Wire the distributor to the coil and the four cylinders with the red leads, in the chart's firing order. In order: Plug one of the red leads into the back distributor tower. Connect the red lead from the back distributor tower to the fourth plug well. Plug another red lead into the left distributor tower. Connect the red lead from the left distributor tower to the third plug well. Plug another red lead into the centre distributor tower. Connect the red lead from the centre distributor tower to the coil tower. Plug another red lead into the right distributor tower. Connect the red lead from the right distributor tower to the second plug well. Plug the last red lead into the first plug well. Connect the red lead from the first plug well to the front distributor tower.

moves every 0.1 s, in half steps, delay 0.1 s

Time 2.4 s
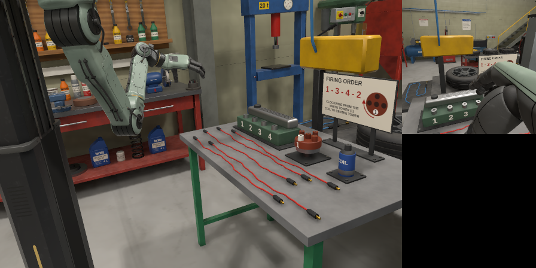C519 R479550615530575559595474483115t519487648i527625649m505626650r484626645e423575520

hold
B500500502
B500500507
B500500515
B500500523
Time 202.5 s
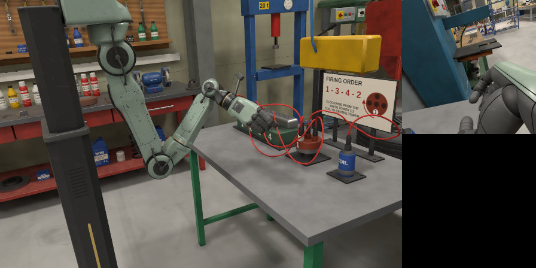C519 R556584504578562506511496401015t522532628i524581631m508553589r486549580e448614510

done
